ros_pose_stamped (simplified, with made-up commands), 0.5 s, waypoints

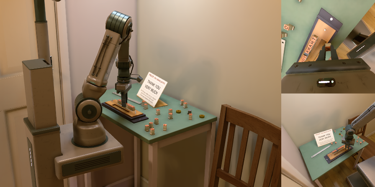R 338 215 77, 0 -1 -100, -69 -72 1, 15. Base. Camera -496 -1549 843, 44 83 -34, 88 -47 0
pose: {position: {x: 0.3384, y: 0.2147, z: 0.0773}, orientation: {x: 0.928, y: -0.373, z: 0.002, w: 0.006}}
gripper: {position: 0.0152}
base: {forward: 0.0000, left: 0.0000, turn_left: 0.000}

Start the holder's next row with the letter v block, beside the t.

pose: {position: {x: 0.3571, y: 0.2306, z: 0.0752}, orientation: {x: 0.763, y: -0.647, z: 0.002, w: 0.003}}
gripper: {position: 0.0122}
